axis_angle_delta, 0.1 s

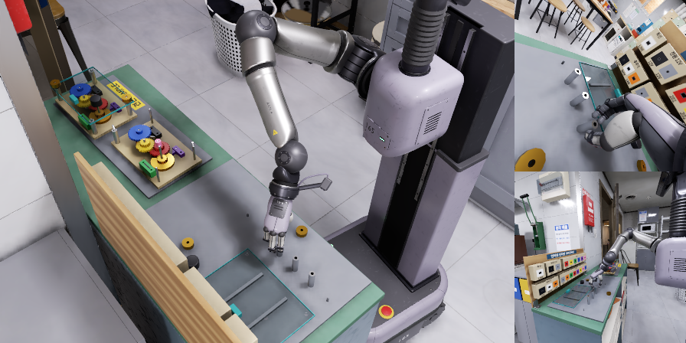R 440 73 57, 0 0 -100, 78 63 0, 21, tips 12 22 104, 20 56 105, 5 56 106, -8 34 55. Base. Camera 845 648 1054, -35 -58 -74, -85 52 0

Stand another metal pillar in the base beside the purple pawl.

position: 0.0 0.0 -0.7; rotation: 0.30 -0.95 -0.01 0.1; gripper: 1.4; thumb: 0.0 0.3 0.0; index: 0.0 -0.5 0.0; middle: 0.0 -0.5 0.0; ring: 0.0 0.0 0.0
base: 0.0 0.0 0.0
